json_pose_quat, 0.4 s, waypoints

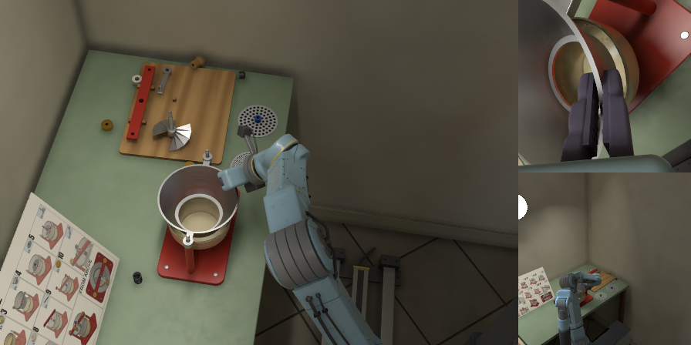R 448 -417 153, 66 -9 -75, -59 -68 -43, 5. Base. Camera 320 416 1473, 4 -55 -84, -99 -14 4
{"arm": {"position": [0.448, -0.417, 0.153], "rotation": [0.101, -0.851, 0.387, -0.339], "gripper": 0.005}, "base": [0.000, 0.000, 0.000]}

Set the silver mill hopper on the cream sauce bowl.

{"arm": {"rotation": [0.100, -0.851, 0.388, -0.340], "gripper": 0.023}}
